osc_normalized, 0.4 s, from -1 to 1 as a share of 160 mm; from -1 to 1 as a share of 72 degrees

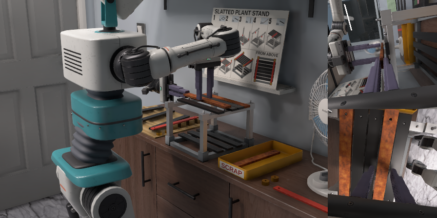R 472 9 215, -1 0 -100, -100 -7 1, 42. L 464 133 200, 7 -100 0, 0 0 -100, 8. Base. Camera -528 -1361 642, 49 83 -27, 86 -51 -2

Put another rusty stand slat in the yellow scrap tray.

[0.000, -0.006, -0.041, 0.002, 0.000, 0.000, 0.70, 0.000, 0.000, 0.000, 0.000, 0.000, 0.000, 1.00, 0.000, 0.000, 0.000]
